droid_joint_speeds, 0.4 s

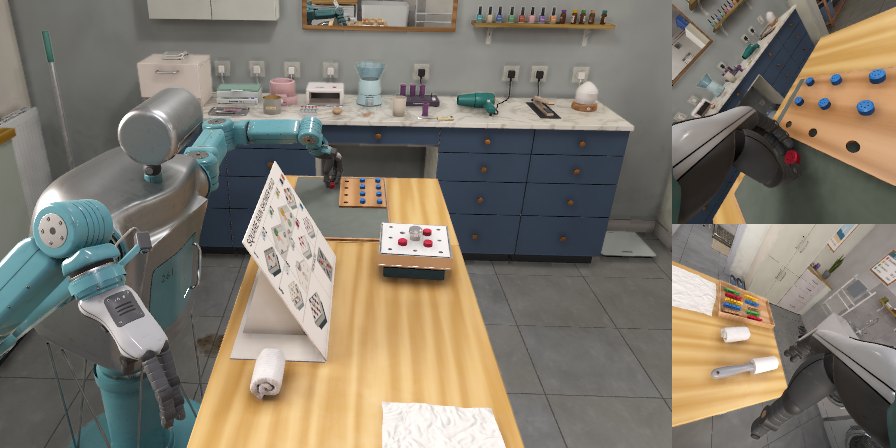R joints 145 84 -82 95 -106 105 -148, 465 -553 1073, 0 0 -100, 87 -50 0, 96, tips 15 -12 123, 21 106 124, 4 106 125. L joints 105 111 -83 105 57 -81 72, 363 683 863, 0 0 -100, -25 -97 0, 24, tips 15 -27 124, 24 -66 125, 6 -65 125. Torso joints 136. Base. Camera 836 -1047 1588, -23 87 -44, 97 26 1

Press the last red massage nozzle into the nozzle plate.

[0.00, 0.00, 0.00, 0.00, 0.00, 0.00, 0.00, 0.00, 0.000, 0.000, 0.000, 0.000, 0.000, 0.000, 0.000, 0.000, 0.000, -0.01, 0.00, -0.02, 0.00, -0.01, 0.02, 0.01, 0.83, 0.000, 0.007, 0.000, 0.000, 0.016, 0.000, 0.000, -0.003, 0.001, 0.000, 0.000, 0.000, 0.000]
